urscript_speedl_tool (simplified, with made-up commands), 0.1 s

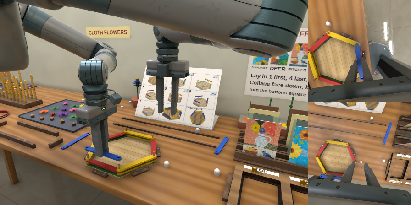R 41 248 645, 0 100 0, 89 0 -46, 36. L -175 364 581, 0 100 0, -46 0 -89, 17. Base. Camera 440, 0 32 95, 100 1 0

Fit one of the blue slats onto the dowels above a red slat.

right: speedl(in_tool([0.000, 0.000, 0.000, 0.00, 0.00, 0.00]), a=5)
right: rq_move(184)
left: speedl(in_tool([0.000, 0.003, 0.016, 0.00, 0.00, 0.00]), a=5)
left: rq_move(255)
set_base([0.000, 0.000, 0.00])
